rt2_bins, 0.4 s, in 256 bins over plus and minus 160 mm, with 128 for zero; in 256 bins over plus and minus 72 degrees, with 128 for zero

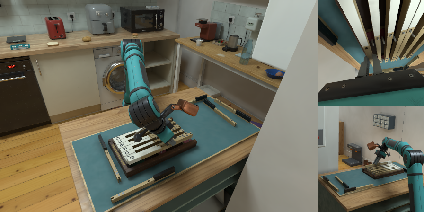R 829 -23 968, -10 54 -83, -98 -19 -1, 12. Camera 1342 -302 1520, -77 33 -55, 36 93 4

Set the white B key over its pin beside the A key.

0 128 128 120 128 128 128 255
